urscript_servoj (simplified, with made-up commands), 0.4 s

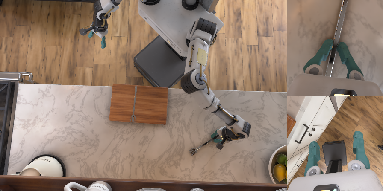R joints -90 20 -94 127 -139 -36 -37, 444 -156 155, 41 4 -91, 10 -99 0, 72. L joints 25 75 -69 83 -86 -83 -121, 331 602 15, 40 -10 -91, -23 -97 0, 11. Torso joints 687. Camera 601 336 1243, -12 -12 -99, -73 68 1
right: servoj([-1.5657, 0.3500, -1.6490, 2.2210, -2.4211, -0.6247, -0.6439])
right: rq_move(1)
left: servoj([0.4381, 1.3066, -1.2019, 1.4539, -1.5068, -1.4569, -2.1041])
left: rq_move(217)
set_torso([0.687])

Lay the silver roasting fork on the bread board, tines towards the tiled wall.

right: servoj([-1.5627, 0.3474, -1.6483, 2.2214, -2.4215, -0.6239, -0.6468])
left: servoj([0.2697, 1.1946, -1.2784, 1.6295, -1.5453, -1.4502, -2.0183])
left: rq_move(255)
